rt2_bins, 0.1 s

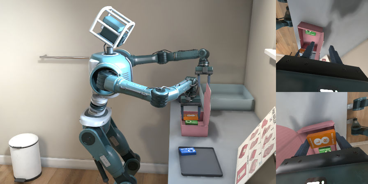R 515 -84 917, 5 0 -100, -100 0 -5, 83. L 610 179 1031, 2 -37 -93, 100 5 1, 50. Base. Camera 389 -1756 1599, -10 95 -31, 99 11 0

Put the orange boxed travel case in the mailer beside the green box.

0 129 142 124 128 128 128 67 128 128 128 128 128 128 140 128 128 128
